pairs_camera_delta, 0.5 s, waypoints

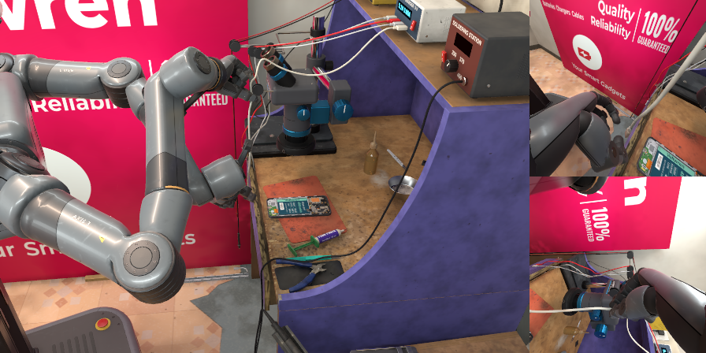R -30 -178 1055, 72 37 59, -20 -70 68, 0, tips 17 41 125, 24 54 126, 6 45 63, -14 43 56. L -53 50 1169, 54 37 76, 80 7 -60, 10, tips 17 -28 107, 26 -65 109, 6 -44 75, -13 -40 67. Base. Camera 887, 0 -81 -58

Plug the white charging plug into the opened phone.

R: position x=+0 y=+0 z=+0 thumb thumb_x=+1 thumb_y=+15 thumb_z=-5 index index_x=-1 index_y=-15 index_z=-6 middle middle_x=+0 middle_y=+0 middle_z=+0 ring ring_x=+0 ring_y=+0 ring_z=+0 | L: position x=+14 y=-7 z=+11 rotation rx=+0.0 ry=+1.2 rz=+0.9 grip=-1 thumb thumb_x=+0 thumb_y=+0 thumb_z=+0 index index_x=+0 index_y=+0 index_z=+0 middle middle_x=+0 middle_y=+0 middle_z=+0 ring ring_x=+0 ring_y=+0 ring_z=+0 | base forward=+0 left=+0 turn_left=+0.0
